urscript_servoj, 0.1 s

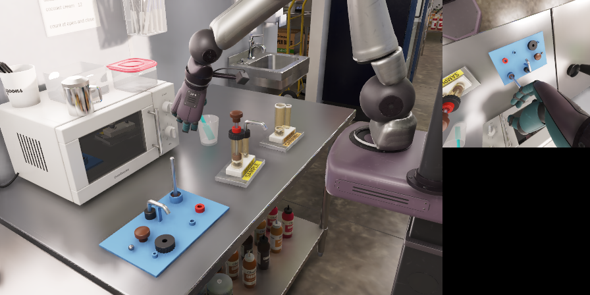R joints -17 21 8 105 -30 38 -66, 524 109 266, 51 -63 -58, -2 67 -74, 22, tips 15 28 124, 24 65 125, 6 65 125, -10 41 66, -22 39 60. Torso joints 811. Base. Camera -24 889 660, 45 -76 -46, -87 -50 -3
servoj([-0.3053, 0.3712, 0.1441, 1.8334, -0.5225, 0.6709, -1.1523])
rq_move(197)
set_thumb([0.015, 0.028, 0.124])
set_index([0.024, 0.065, 0.125])
set_middle([0.006, 0.065, 0.125])
set_ring([-0.010, 0.041, 0.066])
set_little([-0.022, 0.039, 0.060])
set_torso([0.811])
set_base([0.000, 0.000, 0.0000])

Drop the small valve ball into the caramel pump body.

servoj([-0.3721, 0.4256, 0.1107, 1.8113, -0.5012, 0.5788, -0.9108])
set_thumb([0.015, 0.029, 0.124])
set_index([0.024, 0.065, 0.126])
